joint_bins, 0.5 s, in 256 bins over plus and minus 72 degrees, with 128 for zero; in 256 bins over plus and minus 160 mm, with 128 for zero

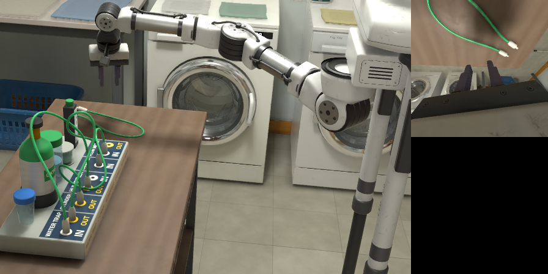R joints 43 103 -97 45 90 -90 -107, 896 -292 966, 7 -24 -97, 95 32 -1, 34. Torso joints 597. Base. Camera 456 1499 1735, 7 -89 -46, -99 -10 5

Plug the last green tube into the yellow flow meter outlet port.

131 121 122 142 103 177 93 78 128 128 128 128
